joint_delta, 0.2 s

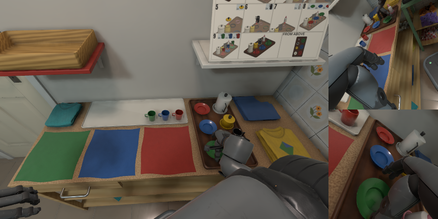R joints -54 42 -5 139 -10 -61 72, 280 -397 54, -2 -2 -100, 77 -64 -1, 96, tips 17 -13 122, 29 106 123, 6 107 125, -13 41 66. L joints -21 54 27 125 -82 95 117, 312 280 238, 0 0 -100, -17 99 0, 96, tips 17 13 122, 29 -106 123, 6 -107 125, -18 -107 121. Torso joints 666. Base. Head -28 48. Camera 119 -37 659, 59 -31 -74, -47 -88 0

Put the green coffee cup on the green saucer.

R498501502503502498499499t500499500i500500500m500500500r500500500 Lt500500500 B500500500 E501500
